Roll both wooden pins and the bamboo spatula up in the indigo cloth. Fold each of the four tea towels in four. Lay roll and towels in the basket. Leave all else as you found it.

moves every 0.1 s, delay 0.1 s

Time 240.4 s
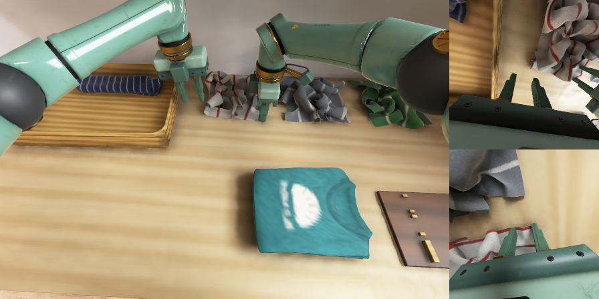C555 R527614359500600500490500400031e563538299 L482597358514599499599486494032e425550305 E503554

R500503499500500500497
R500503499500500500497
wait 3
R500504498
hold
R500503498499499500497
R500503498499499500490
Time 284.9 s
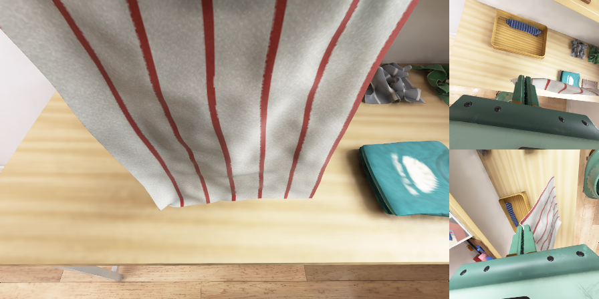C555 R531506286486584552492552415002e606486261 L467502287515584551599485495003e391483258 E500554

R500514497501500499500 L500508497501500501500e499503505
R500515499 L500509499e499505506
R500517502499501500500 L500513501499500500500e499507508
R500519506498500500500 L500517506498499500500
R500521509498500500500 L500521509498500500500
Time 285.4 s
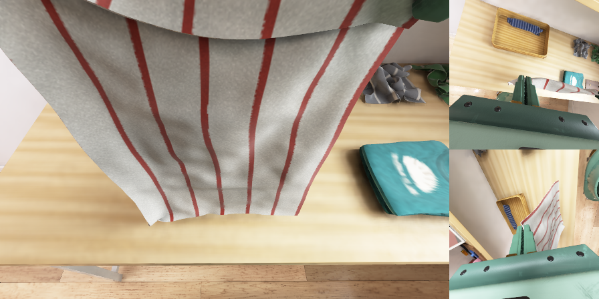C555 R530515286487584552491551415002e607488264 L467508287514584552599487495003e390485261 E500554

R500522511498500500500 L500523511498500500500
R500522513 L500522513
R500521515 L500521515
R500520516 L500521516
R500520517 L500521517
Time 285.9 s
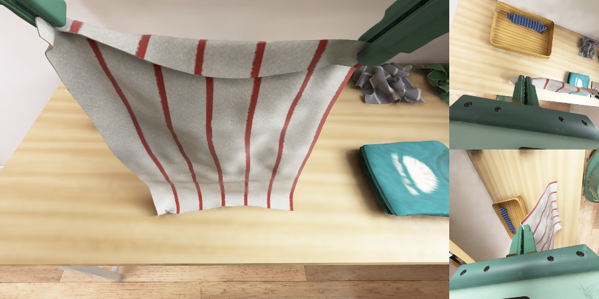C555 R530528294487586550492549413002e608495269 L467521294514586550599487495003e389491267 E500554

R500520519 L499520519
R500520520 L499520520
R500520520 L500520520
R500520521 L500520521500500500500
R500520521 L500520521e500520514
